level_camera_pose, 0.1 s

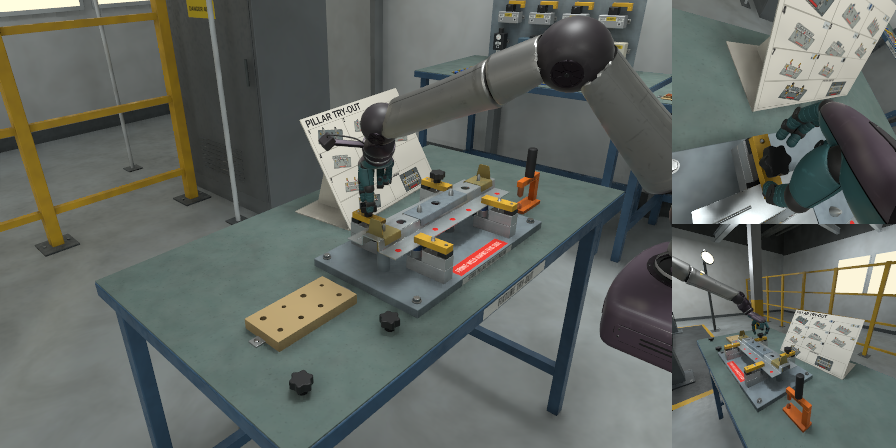R 54 476 1057, 0 100 0, -3 0 100, 49, tips 15 14 124, 24 79 125, 6 79 125, -10 40 63, -22 40 57. Base. Camera 591, -2 45 89, 100 4 0
R513619514500600500497500600049t500500500i500500500m500500500r500500500l500500500 B500500500

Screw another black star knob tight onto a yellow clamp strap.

R513610511500600500492500600048t500501500i500499500m500499500r500500502
